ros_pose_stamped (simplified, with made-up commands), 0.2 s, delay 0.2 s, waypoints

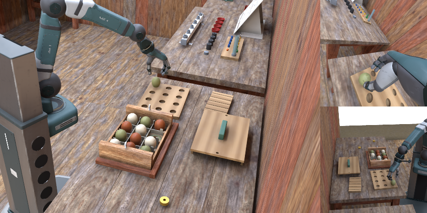R 494 -244 90, 0 7 -100, 81 -59 -4, 45, tips 15 17 124, 21 76 125, 4 77 126. Base. Camera -700 -1158 858, 68 50 -54, 62 -78 6
pose: {position: {x: 0.4941, y: -0.2436, z: 0.0903}, orientation: {x: -0.892, y: -0.451, z: -0.017, w: 0.033}}
gripper: {position: 0.0449}
thumb: {thumb_x: 0.0153, thumb_y: 0.0168, thumb_z: 0.1245}
index: {index_x: 0.0210, index_y: 0.0764, index_z: 0.1251}
middle: {middle_x: 0.0037, middle_y: 0.0771, middle_z: 0.1257}
base: {forward: 0.0000, left: 0.0000, turn_left: 0.000}

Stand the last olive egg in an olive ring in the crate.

pose: {position: {x: 0.4941, y: -0.2437, z: 0.0760}, orientation: {x: -0.892, y: -0.450, z: -0.015, w: 0.032}}
thumb: {thumb_x: 0.0154, thumb_y: 0.0166, thumb_z: 0.1245}
index: {index_x: 0.0210, index_y: 0.0765, index_z: 0.1251}
middle: {middle_x: 0.0037, middle_y: 0.0772, middle_z: 0.1257}
base: {forward: 0.0000, left: 0.0000, turn_left: -0.001}
